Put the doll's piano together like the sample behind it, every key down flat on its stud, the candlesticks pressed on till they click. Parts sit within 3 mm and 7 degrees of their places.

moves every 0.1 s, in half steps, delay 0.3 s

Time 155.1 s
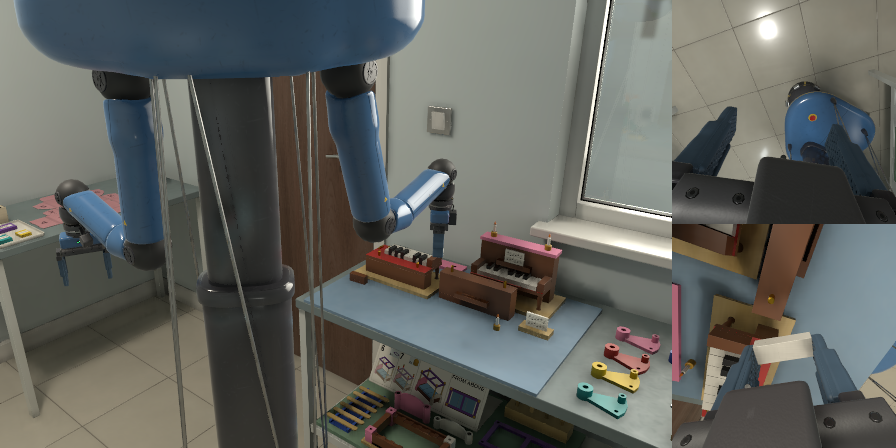C522 R566671627501600500475500403055e520624562 L337672585500600500593500538094e396628533

R426524611502534500500
R431532602502530500500
R441534588502526502500
R453534571502522502500
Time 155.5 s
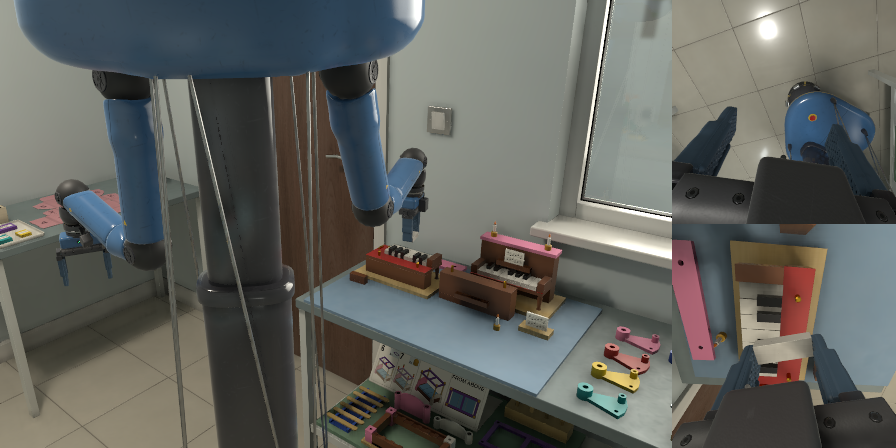C522 R550673651501600499451500413055e520619577 L337672585500600500593500538094e396628533

R463534555502516500500
R474534536500510500500
R485532520500506500500
R493524511502504500500
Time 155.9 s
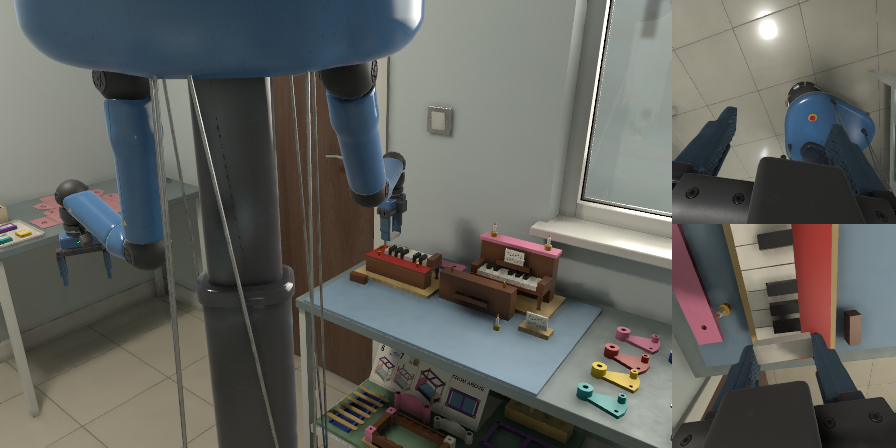C522 R540680667500600500438500422055e518612591 L337672585500600500593500538094e396628533

R499514504
R500506500
R502504498
hold
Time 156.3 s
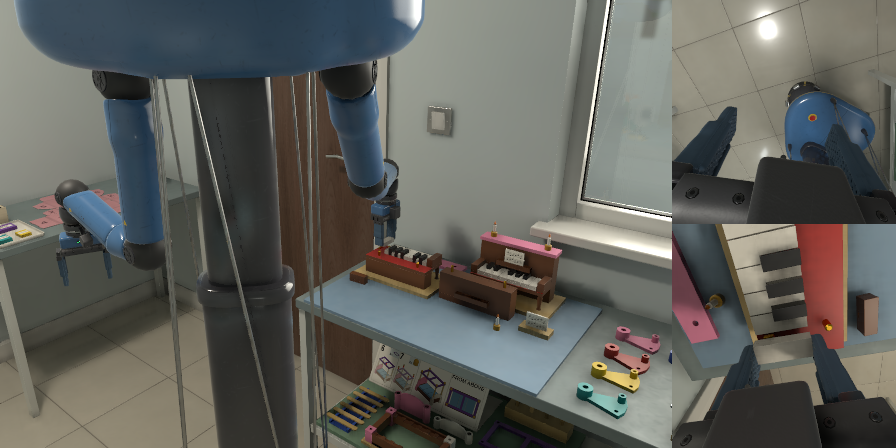C522 R538686670501600500435500424055e518609594 L337672585500600500593500538094e396628533

R500500500
hold
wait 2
R500500500
R498504500
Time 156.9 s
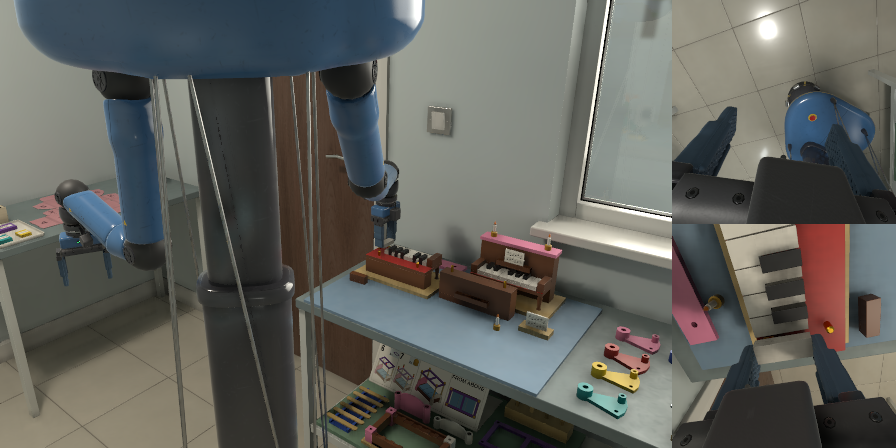C522 R538686670501600500435501424055e518609594 L337672585500600500593500538094e396628533

R500508500
R500512500
R502512500
R500512500
R500510498
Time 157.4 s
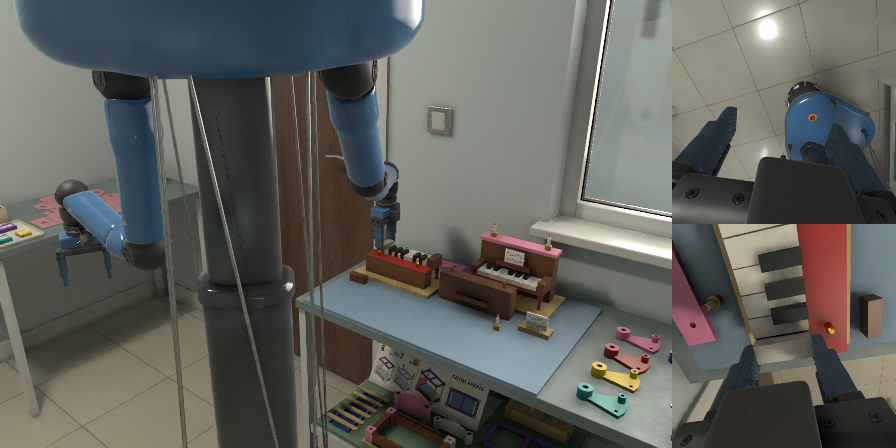C522 R538688670501600500435500424055e518609595 L337672585500600500593500538094e396628533

R500508498
hold
hold
hold
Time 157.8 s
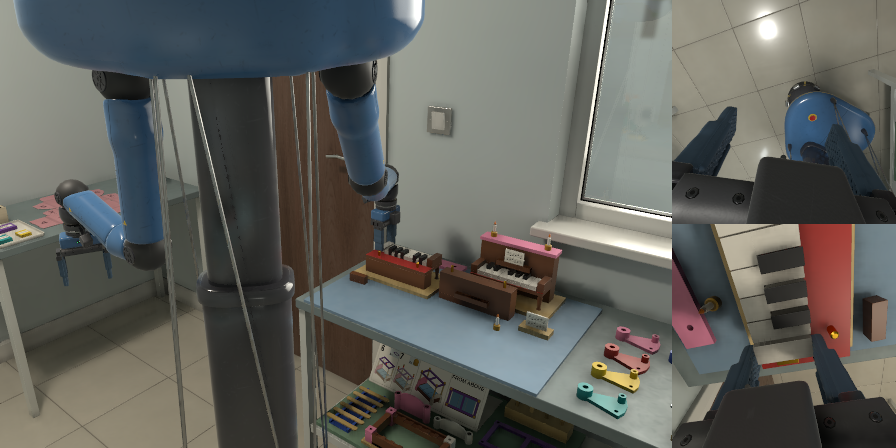C522 R538690670501600501435501424055e519608596 L337672584500600500593500538094e396628533

R500502500500500502500
R500496498501500504500
hold
R500498500
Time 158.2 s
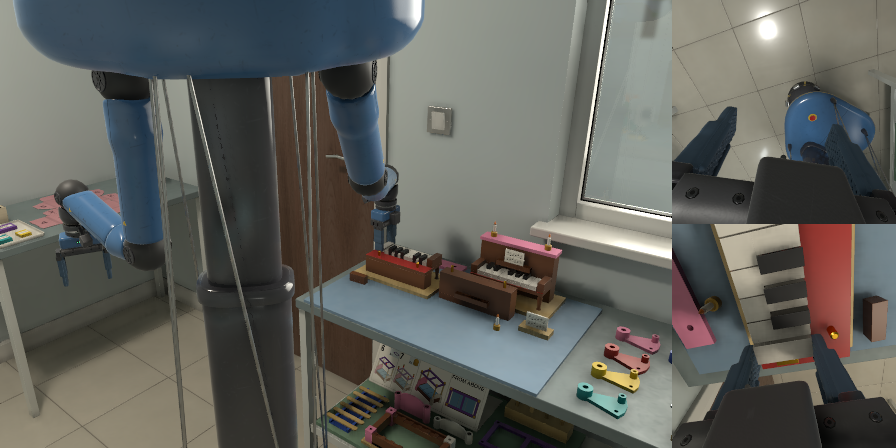C522 R538690670500600501435501424055e519609595 L337672584500600500593500538094e396628533

R500502500
R500504500
R500506500
R500508500
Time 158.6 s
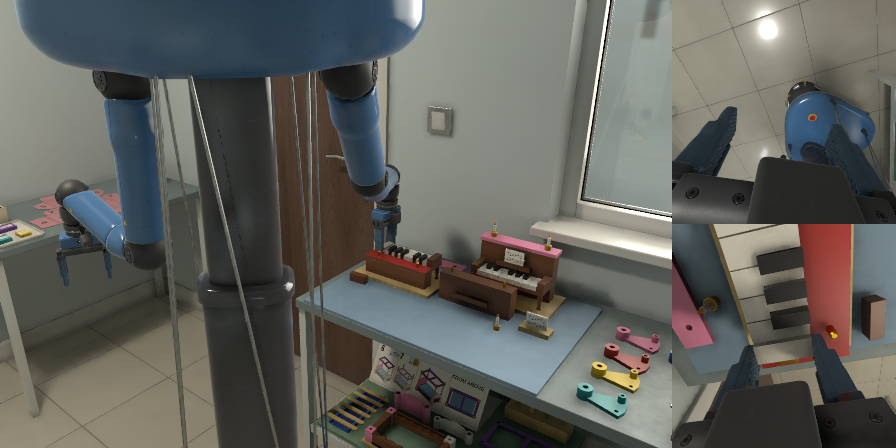C522 R538690670499600501435500424055e519609595 L337672585500600500593500538094e396628533

hold
hold
R500502500
R500498500
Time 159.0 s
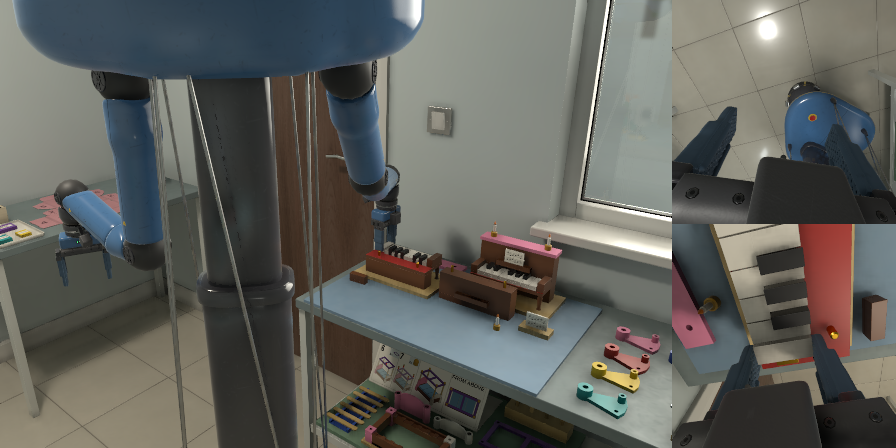C522 R538690670499600501435500424055e519608596 L337672584500600500593500538094e396628533

R500496500
R500498498
R500500498
R500504500
R500506500
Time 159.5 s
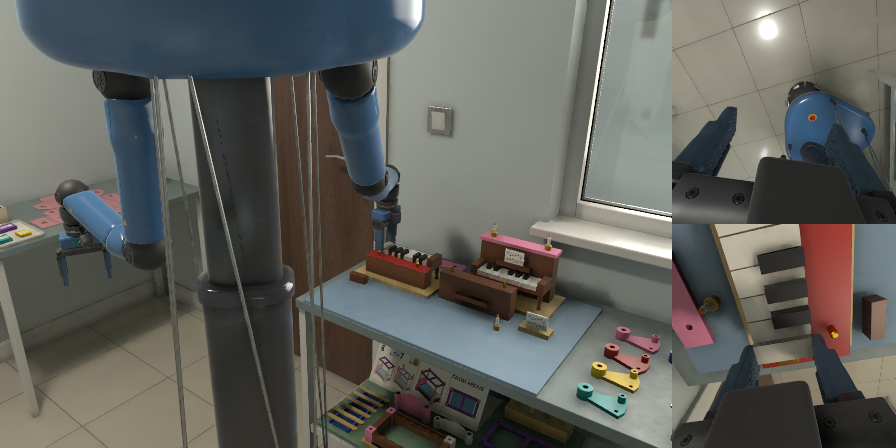C522 R538689670499600501435500424055e519609595 L337672585500600500593500538094e396628533

R500506500
R500504500
hold
hold
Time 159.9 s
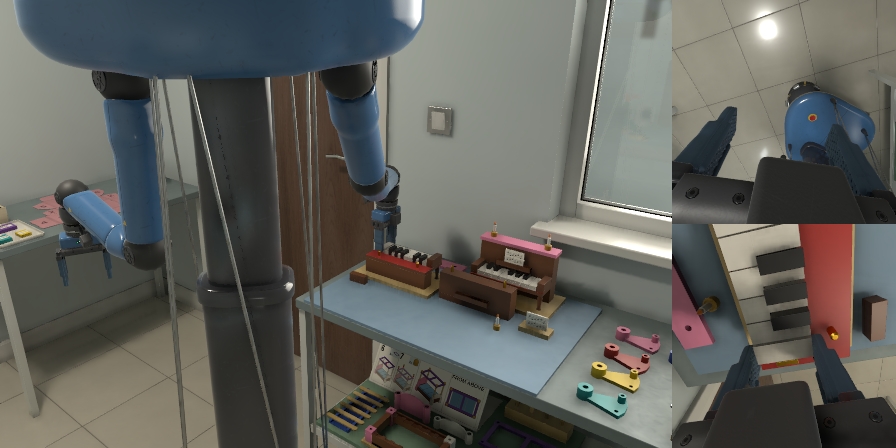C522 R538690670499600501435500424055e519608595 L337672585500600500593500538094e396628533

R500500500500500500510
R500500500500500500507
hold
hold
hold
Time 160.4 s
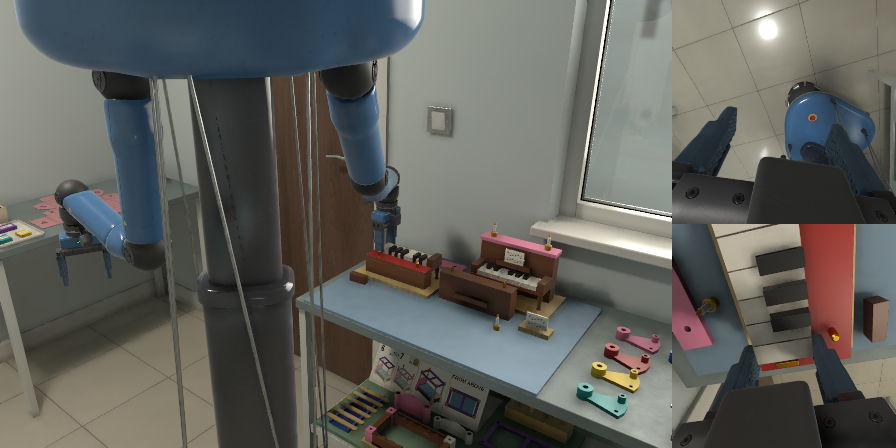C522 R538691670499600501435500424056e519608596 L337672585500600500593500538094e396628533

hold
R500490500
R500474500
R495464495
R484460486
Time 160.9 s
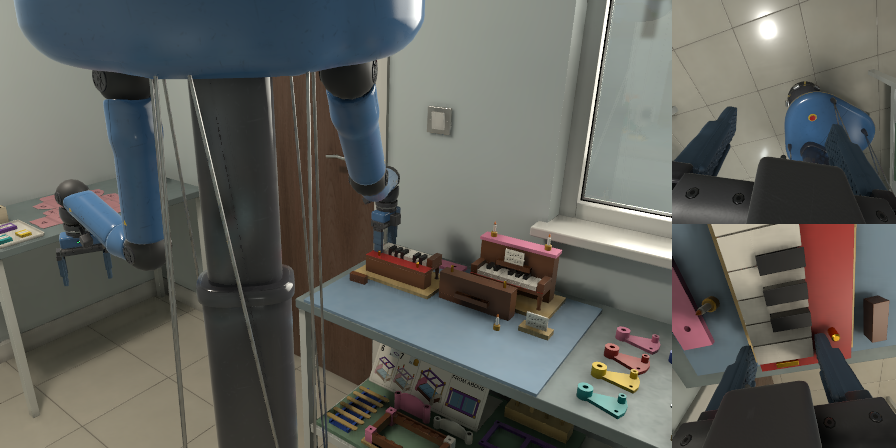C522 R538689670499600501435500424062e519609595 L337672585500600500593500538094e396628533

R463470467500498500500
R436486446500494500500
R418504432498494498465
R416518426498494498500
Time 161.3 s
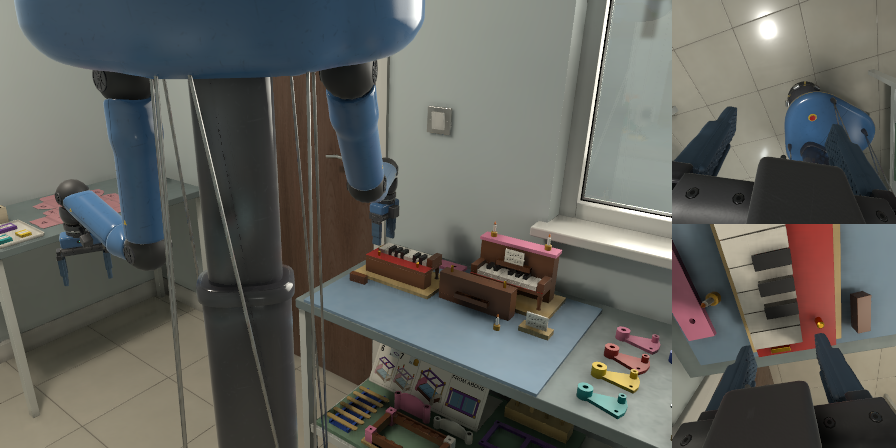C522 R534682667499600501436500423062e516614589 L337672585500600500593500538094e396628533

R429540439
R455568462500496500500
R477574481
R491560493
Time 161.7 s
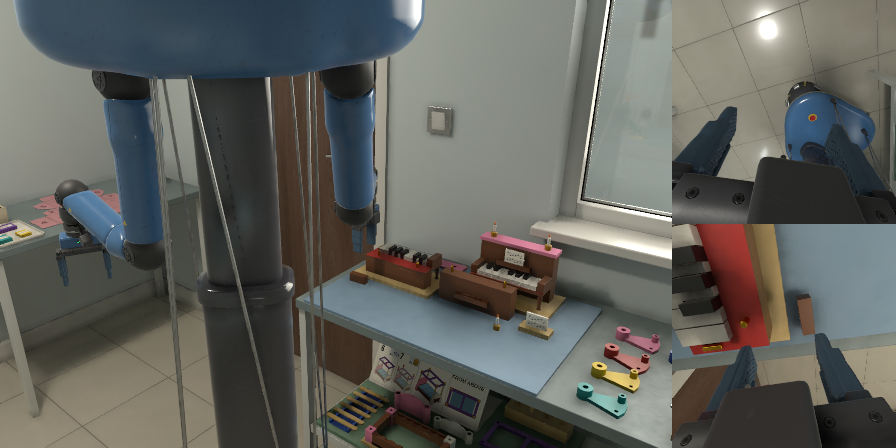C522 R517686652501600501439501421053e508622573 L337672584500600500593500538094e396628533

R498534500
R500512500
hold
hold
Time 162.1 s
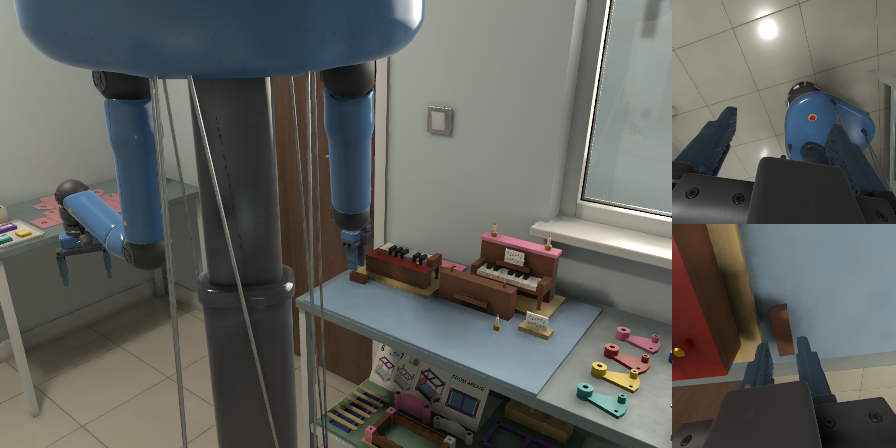C522 R514699650501600500440501420027e507622572 L337672585500600500593500538094e396628533

R500506500
R500512500
R500520500
R500524500
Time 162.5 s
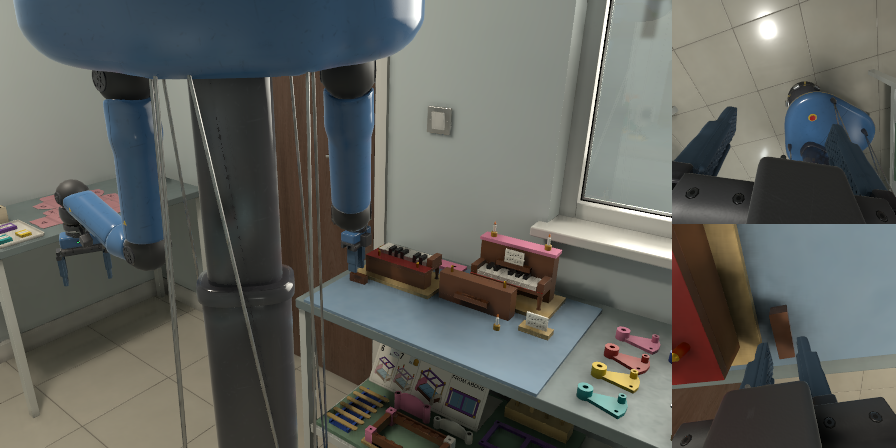C522 R514700650500600501440501420027e507622572 L337672584500600500593500538094e396628533

R500520500
R500512500
hold
hold
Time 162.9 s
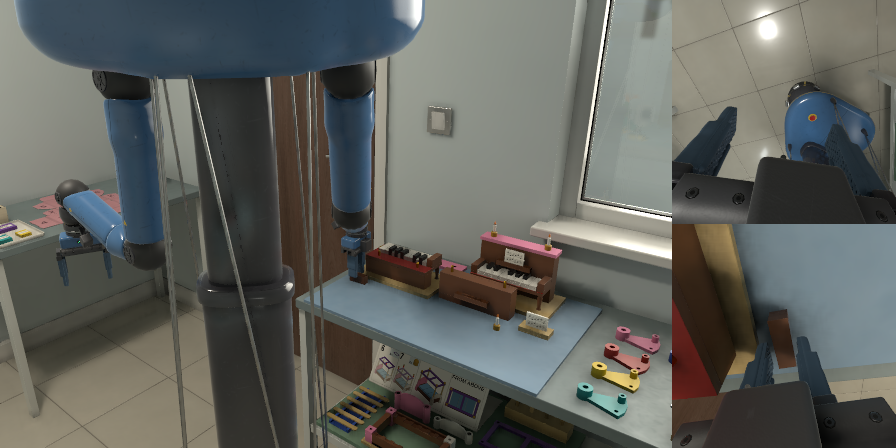C522 R514704650500600500440501420027e507622573 L337672585500600500593500538094e396628533

R500500500500500500484
hold
hold
hold
hold
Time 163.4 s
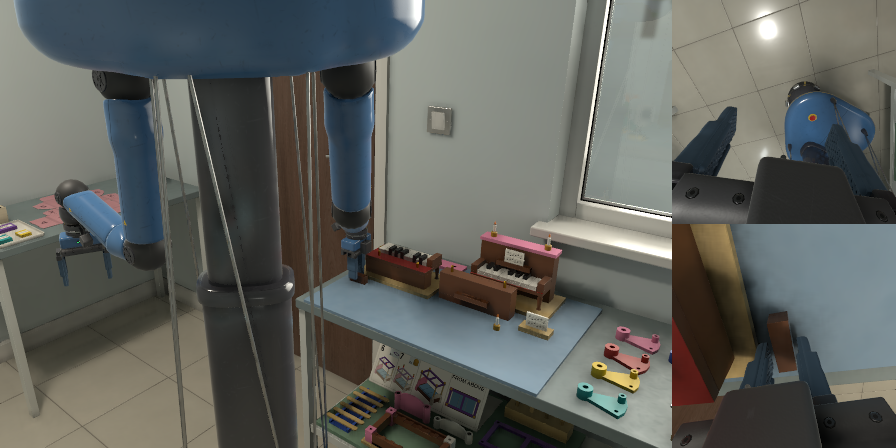C522 R514705650500600500440501420027e508622574 L337672585500600500593500538094e396628533

hold
R500500500500500500493
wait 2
R502482500
R506462499500494500500
R516436498500480500500
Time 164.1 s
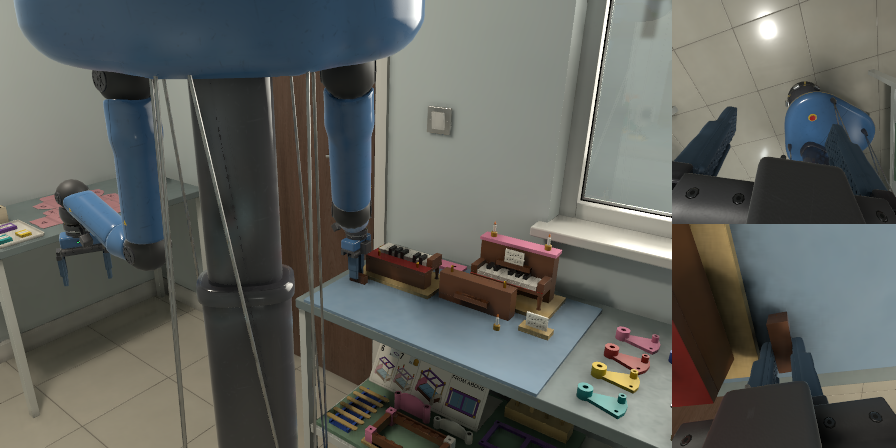C522 R514705650500600500440501420018e508622574 L337672585500600500593500538094e396628533

R530416498498464500500
R547408502498444500500
R562412508500426500500
R566436524500414500500
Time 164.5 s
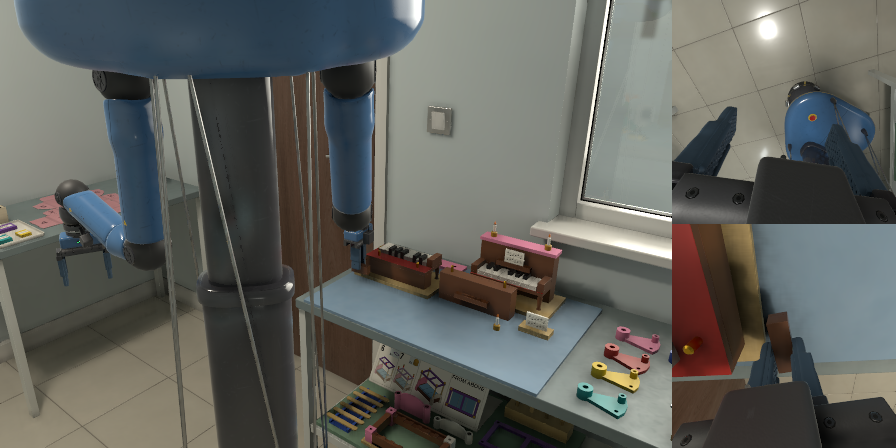C522 R517692650500600501453501412018e508623571 L337672585500600500593500538094e396628533

R562464542498408498500
R544488559498406498500
R525502569500406500500
R506510564500418500500
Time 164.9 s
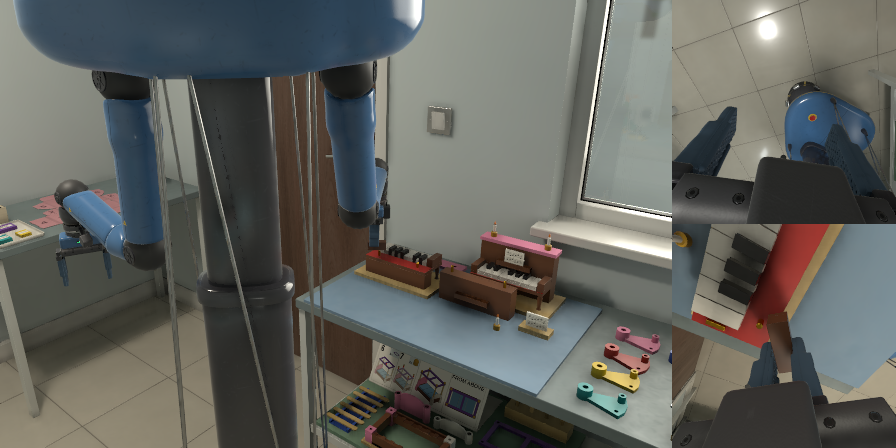C522 R531678655500600500513500401018e513620577 L337672584500600500593500538094e396628533

R497516553502434500500
R495518535502454500500
R497518521502472500500
R499514508
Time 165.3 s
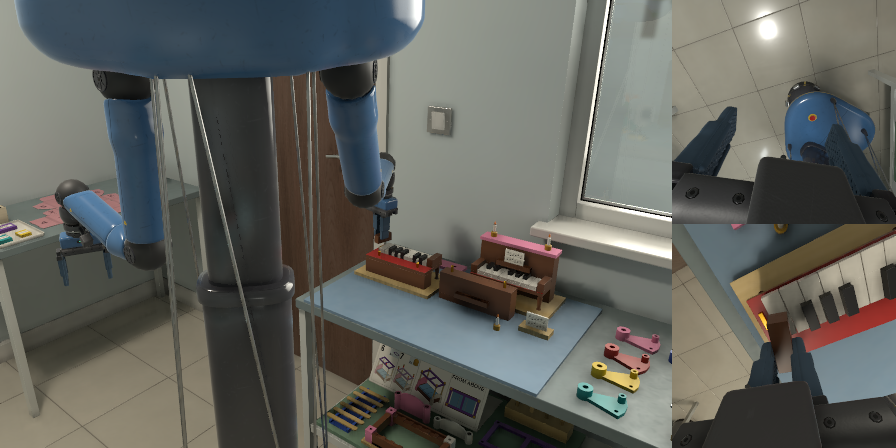C522 R533680668500600500568500426018e516612591 L337672585500600500593500538094e396628533

R500508502500498500500
hold
R500502500
hold
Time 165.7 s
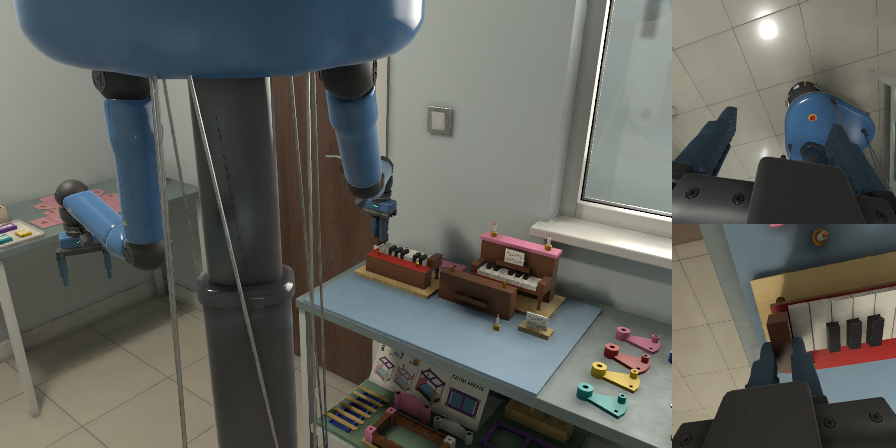C522 R533683671500600500577500436018e517610594 L337672585500600500593500538094e396628533

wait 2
R500500498
R500502498
R500506500
R500512500
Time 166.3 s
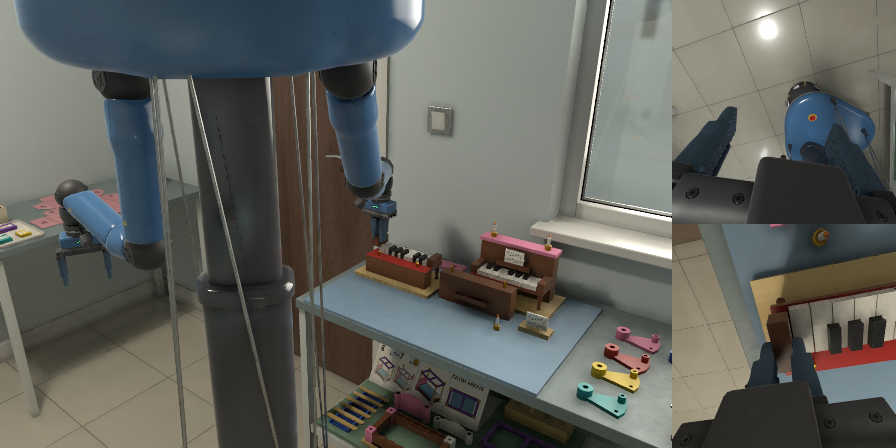C522 R533684671500600500576500435018e517610594 L337672585500600500593500538094e396628533

R500512500
R500512498
R500510500
R502508500
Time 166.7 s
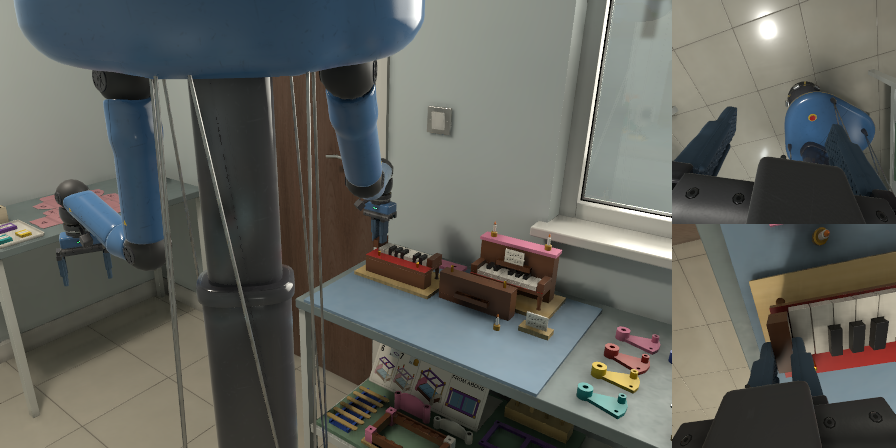C522 R533686671500600500576500435018e517609595 L337672585500600500593500538094e396628533

hold
R500500500
hold
hold
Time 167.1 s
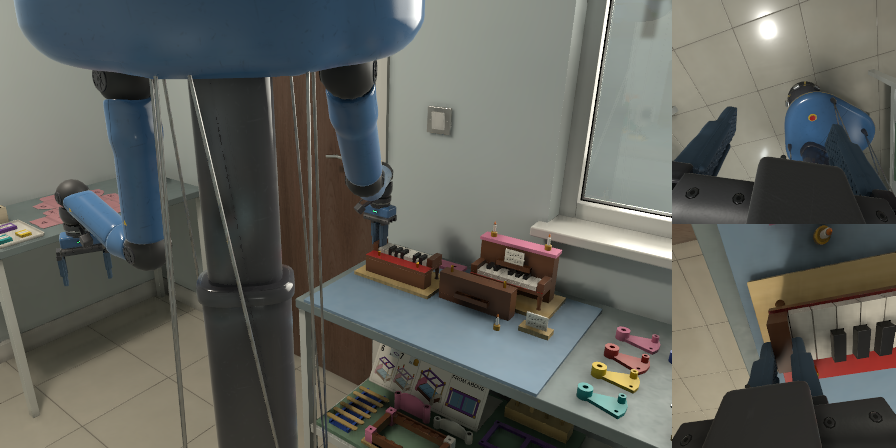C522 R533688671500600500576500435018e517609595 L337672585500600500593500538094e396628533

R500500500500500500510
R500500500500500500507
hold
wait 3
R500490498
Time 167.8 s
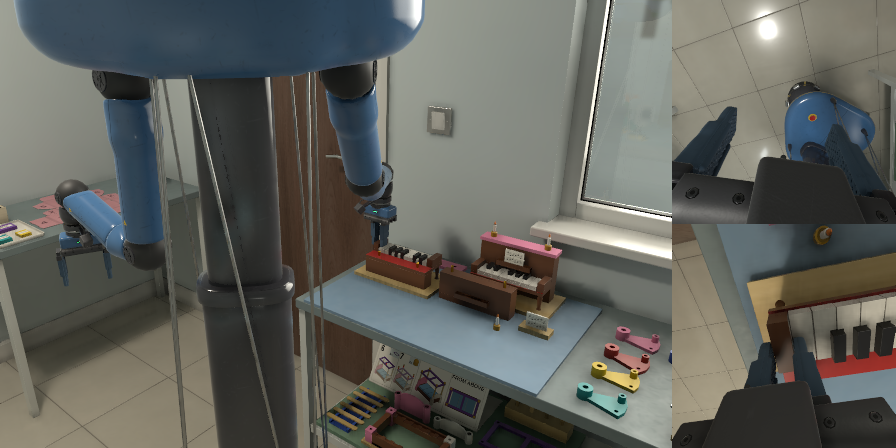C522 R533688671500600500576500435028e517609595 L337672585500600500593500538094e396628533

R502474498
R509460491500506500500
R520454481500514500500
R534466465500524500500
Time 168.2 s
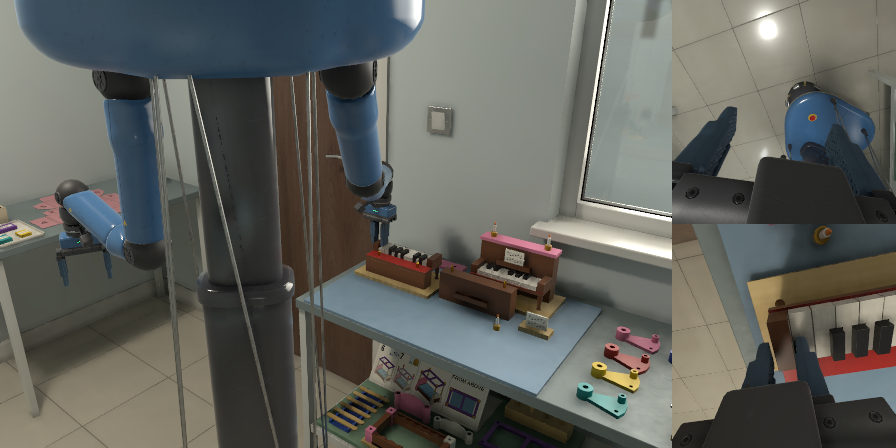C522 R533685671500600500576500435025e517610594 L337672585500600500593500538094e396628533

R548484451500534500500
R562498437500544500523
R577500425500554500500
R587500414500560500500
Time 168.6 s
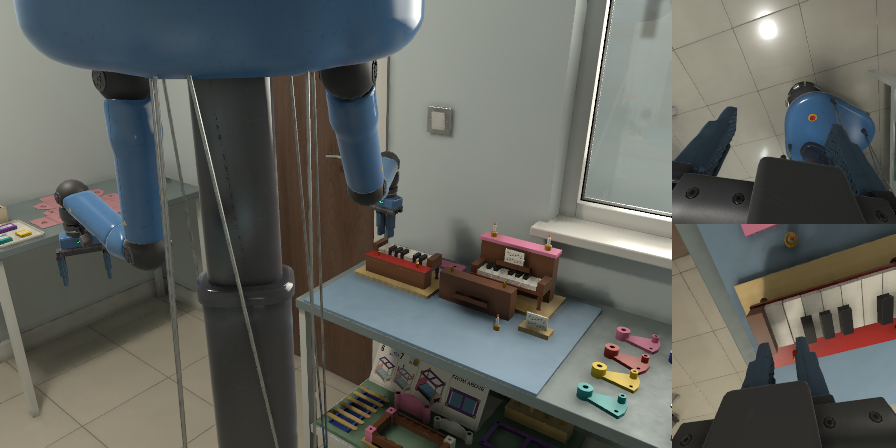C522 R542678662500600501560501420025e518614587 L337672585500600500593500538094e396628533

R593500409498564500500
R593500409498566500500
R593500409500566500500
R593502407500566498500
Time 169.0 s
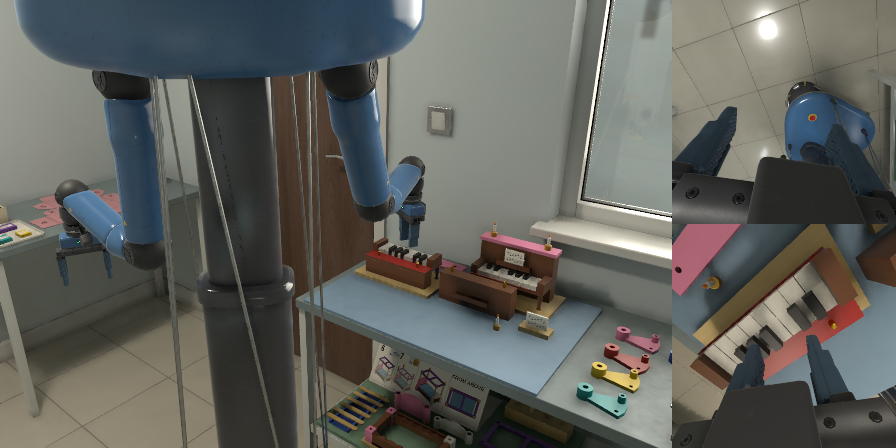C522 R559678646500600501524501403048e522620574 L337672585500600500593500538094e396628533

R593500407498566498500
R589500414498562500500
R581504423500556500500
R566510435500546498500
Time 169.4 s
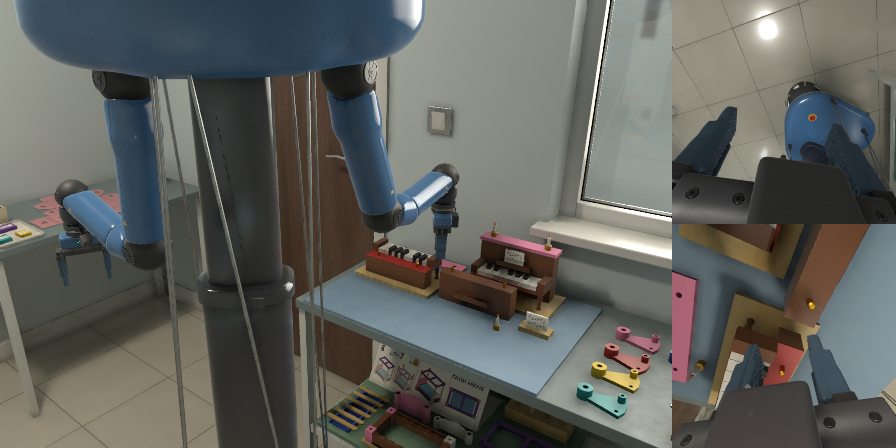C522 R579678625500600501474501403048e526622565 L337672585500600500593500538094e396628533

R552516449498536498500
R536518467498524500500
R522520481500514500500
R511518491500508498500
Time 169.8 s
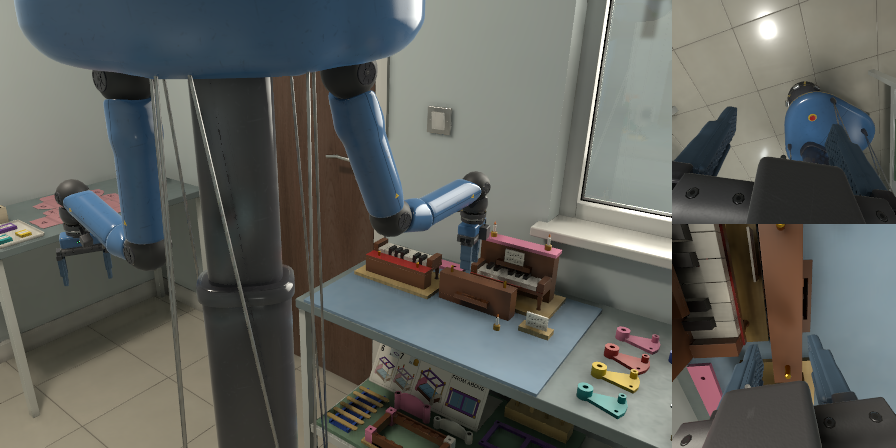C522 R594680610500600500441500419048e531622561 L337672585500600500593500538094e396628533

R503512496
R500506500
hold
hold
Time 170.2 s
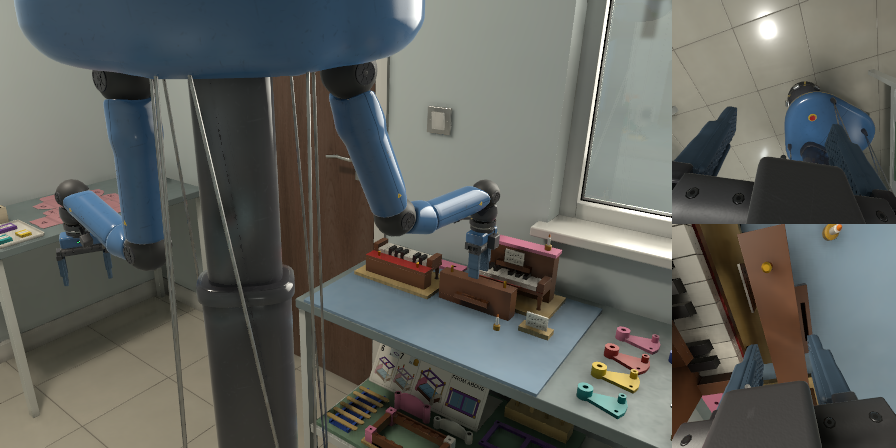C522 R597684607500600500435500424048e532622561 L337672585500600500593500538094e396628533

hold
R500508500
R500518498
R500530498
R500538500
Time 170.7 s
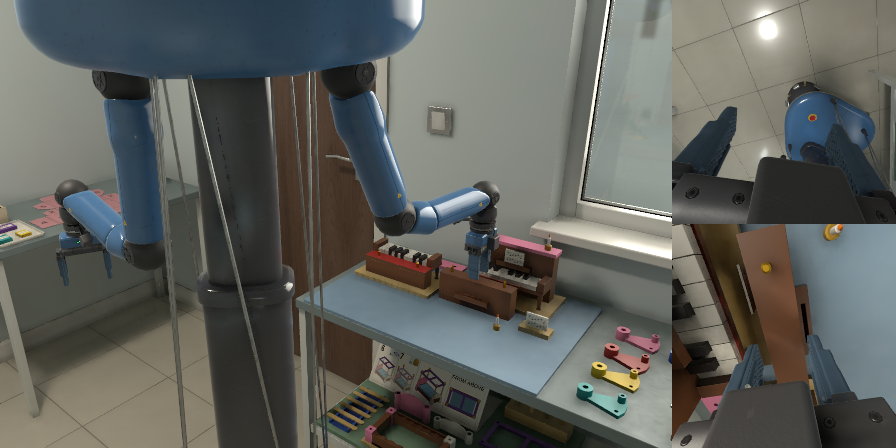C522 R597685608500600500435500424048e532621561 L337672585500600500593500538094e396628533

R500532500
R500520500
R500508500
hold
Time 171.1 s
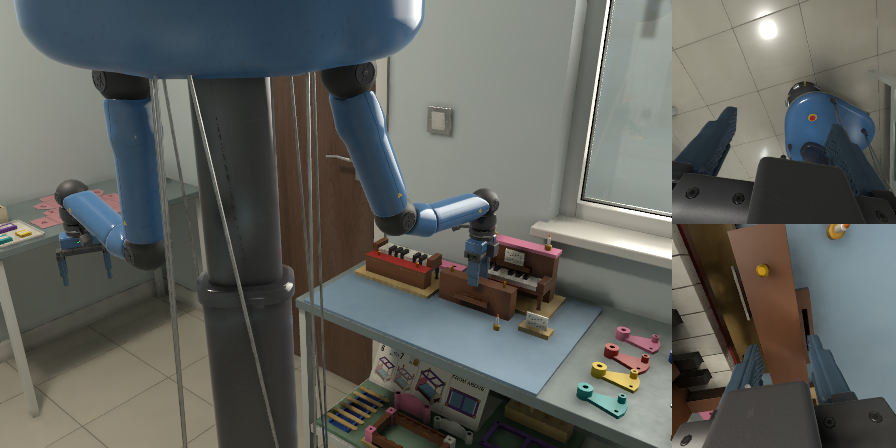C522 R597692607500600500435500424048e533621561 L337672585500600500593500538094e396628533

hold
R500500500500500500482
hold
R500500500
hold
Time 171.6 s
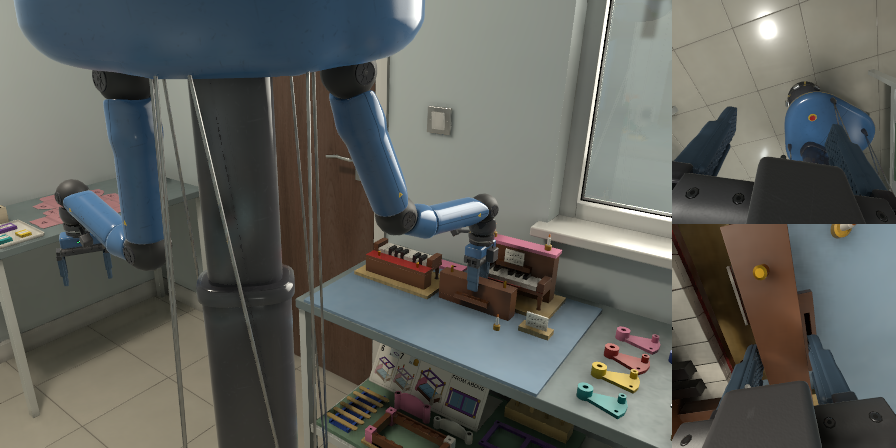C522 R597693607500600500435500424048e533621561 L337672585500600500593500538094e396628533

hold
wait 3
R500484500
R500462500
R498434500500498500500
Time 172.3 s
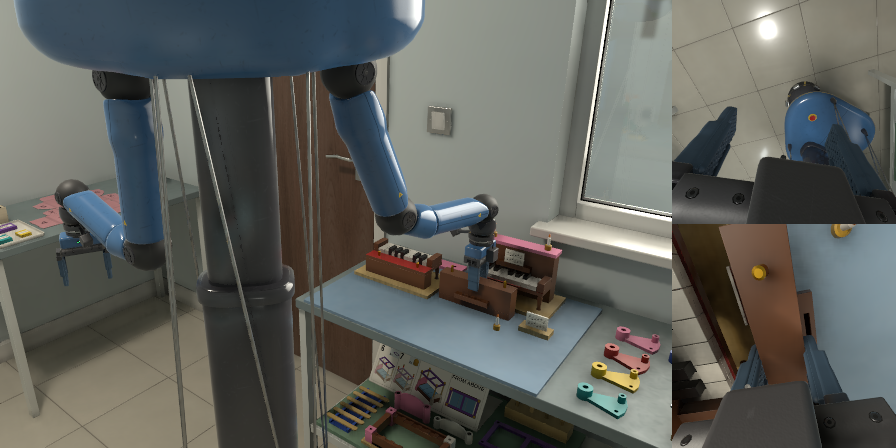C522 R597693607500600500435500424040e533621561 L337672585500600500593500538094e396628533

R496412501500494500500
R491402507500484500500
R483404512500472500500
R475422522500454500500
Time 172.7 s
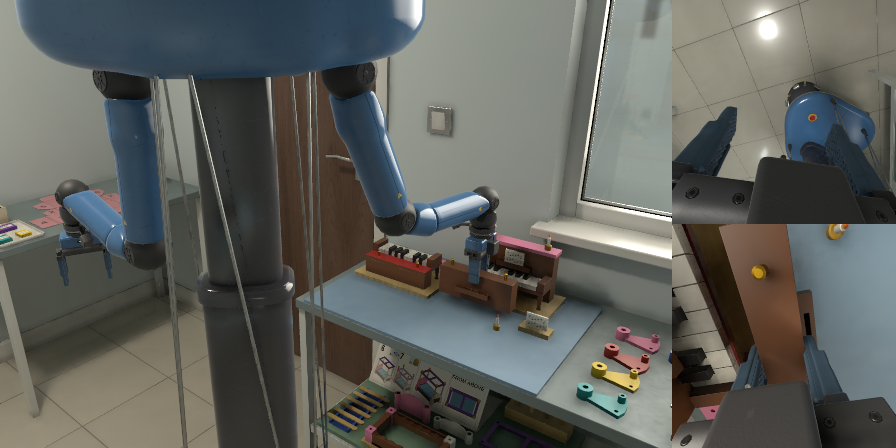C522 R596681608501600500437500422040e531622560 L337672585500600500593500538094e396628533

R463444529500436500500
R454470536500422500500
R449490539502412498500
R447500541502408498500
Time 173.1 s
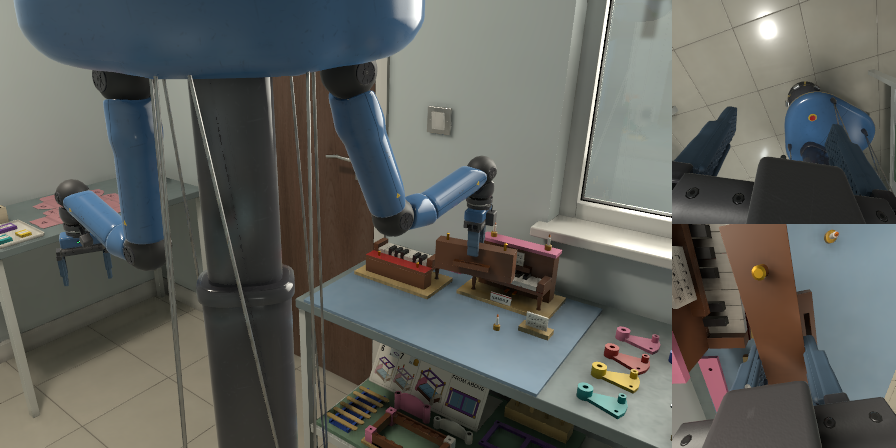C522 R592665611501600500460501408040e530622562 L337672585500600500593500538094e396628533

R447500541500408500500
R447498541498408500500
R449498539500408498500
R447498539500408498500
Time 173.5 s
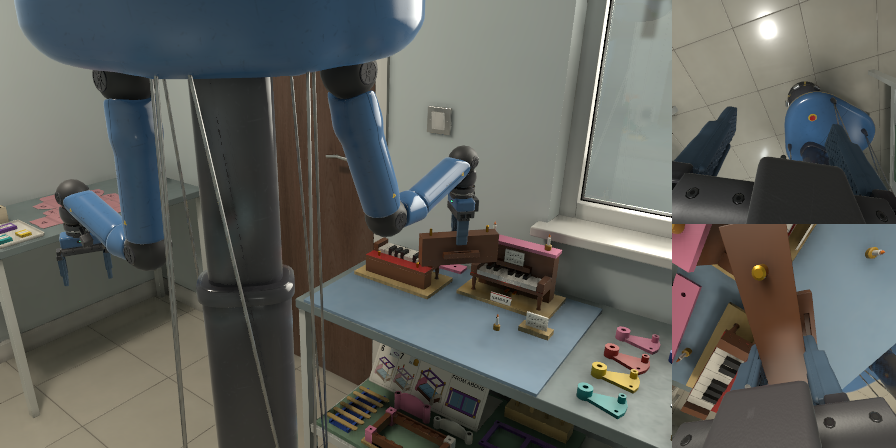C522 R581663620502600502526501403040e526623563 L337672585500600500593500538094e396628533

R447498539500408500500
R447498541498406500500
R447498539498408500500
R447498539500408500500
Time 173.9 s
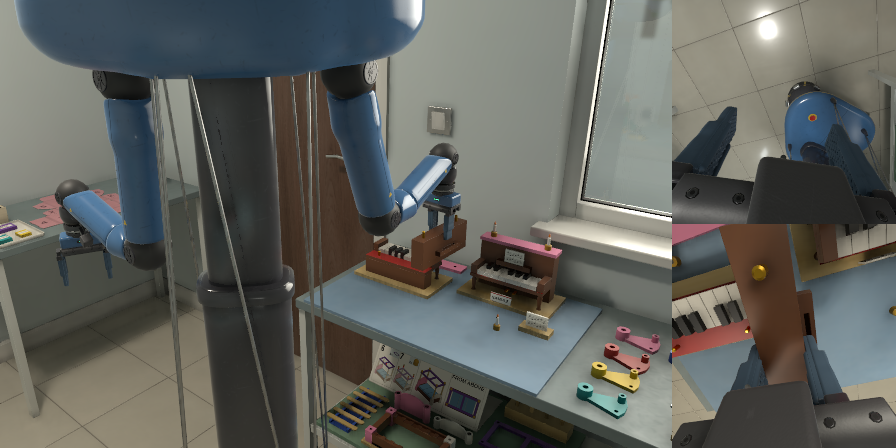C522 R569663629501600502582500443040e522623565 L337672585500600500593500538094e396628533

R449498539500408500500
R449500539498410500500
R450504537498414500500
R458510532498426500500
